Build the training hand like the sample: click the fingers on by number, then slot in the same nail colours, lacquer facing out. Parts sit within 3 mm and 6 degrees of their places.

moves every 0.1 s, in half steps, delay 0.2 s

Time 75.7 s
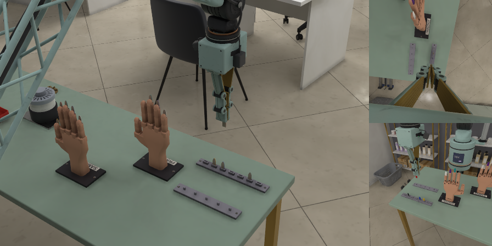C535 R523697553501600501558499581001e457552478

R413432530
R406440533
R402448534
R398460535
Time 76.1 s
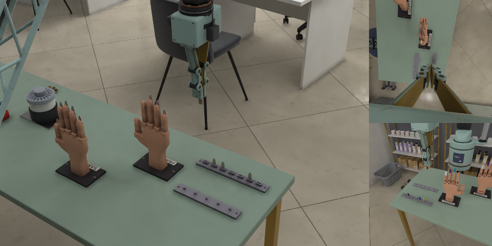C535 R505682559501600500558499581001e444542475

R395470537
R393486537
R396504535
R410530531
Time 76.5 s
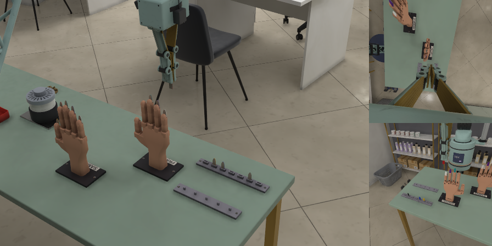C535 R484674566501600500558499581001e431537475

R432550524
R461556515
R485550506
R498534500
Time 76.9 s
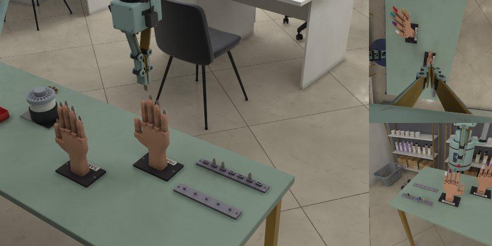C535 R467680572501600499558500581001e423537479

R500520500
hold
hold
hold
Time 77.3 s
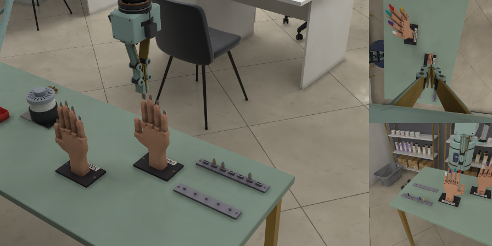C535 R466687572500600500558500582001e424539482

hold
R502502498
hold
R502502498
R500504500
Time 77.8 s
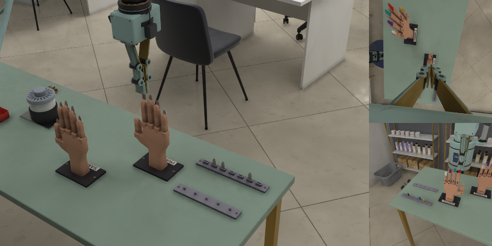C535 R466687572500600500558500582001e424539482

R500508500
R500512500
R500514500
R500512500
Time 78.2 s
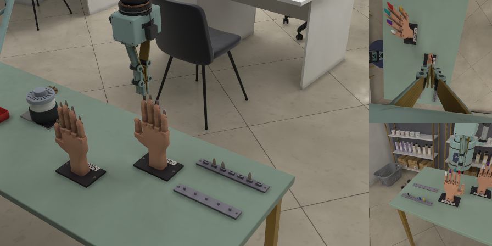C535 R466688572500600500558500582001e424539482

R500512500
R500512500
R500512500
R500510500
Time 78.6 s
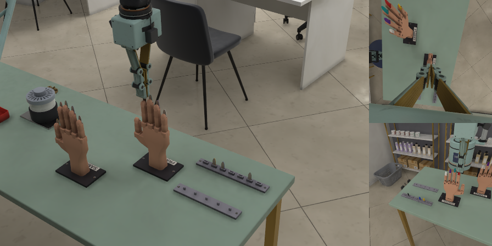C535 R466691572500600500558500582001e425540483

R500506500
R500504500
hold
hold
